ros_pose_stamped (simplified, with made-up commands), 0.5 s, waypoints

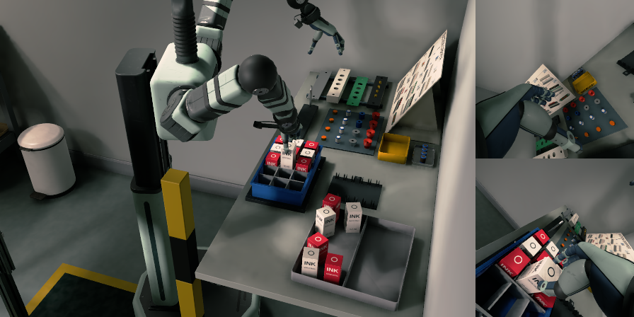R 357 -25 136, -1 1 -100, 26 97 1, 22, tips 12 16 104, 13 63 106, 6 37 53, -8 36 47. L 469 227 344, 0 0 -100, -100 0 0, 81, tips 13 10 103, 18 -89 104, 3 -89 105, -11 -90 102. Base. Camera 359 -1401 1076, -10 81 -58, 99 10 -3
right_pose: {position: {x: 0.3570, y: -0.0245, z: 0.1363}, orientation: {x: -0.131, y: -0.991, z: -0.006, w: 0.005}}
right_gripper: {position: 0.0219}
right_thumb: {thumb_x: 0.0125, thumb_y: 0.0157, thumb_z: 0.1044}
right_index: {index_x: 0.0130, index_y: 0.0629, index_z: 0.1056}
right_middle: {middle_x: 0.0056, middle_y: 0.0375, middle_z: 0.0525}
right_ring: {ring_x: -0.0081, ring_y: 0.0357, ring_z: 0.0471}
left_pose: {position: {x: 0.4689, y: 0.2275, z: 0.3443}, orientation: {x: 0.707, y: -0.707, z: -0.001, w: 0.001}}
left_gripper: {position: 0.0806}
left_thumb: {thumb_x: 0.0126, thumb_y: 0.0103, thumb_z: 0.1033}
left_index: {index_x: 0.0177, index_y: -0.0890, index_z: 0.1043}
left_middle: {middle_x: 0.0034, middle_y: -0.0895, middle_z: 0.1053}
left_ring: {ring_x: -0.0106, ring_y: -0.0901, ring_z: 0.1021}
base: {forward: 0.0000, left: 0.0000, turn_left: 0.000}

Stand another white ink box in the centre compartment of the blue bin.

right_pose: {position: {x: 0.3565, y: -0.0270, z: 0.0948}, orientation: {x: -0.131, y: -0.991, z: -0.023, w: 0.002}}
right_gripper: {position: 0.0069}
right_thumb: {thumb_x: 0.0125, thumb_y: 0.0298, thumb_z: 0.1015}
right_index: {index_x: 0.0141, index_y: 0.0489, index_z: 0.1026}
right_middle: {middle_x: 0.0055, middle_y: 0.0375, middle_z: 0.0524}
right_ring: {ring_x: -0.0081, ring_y: 0.0350, ring_z: 0.0477}
left_pose: {position: {x: 0.4689, y: 0.2272, z: 0.3443}, orientation: {x: 0.707, y: -0.707, z: 0.000, w: 0.001}}
base: {forward: 0.0001, left: 0.0000, turn_left: 0.000}
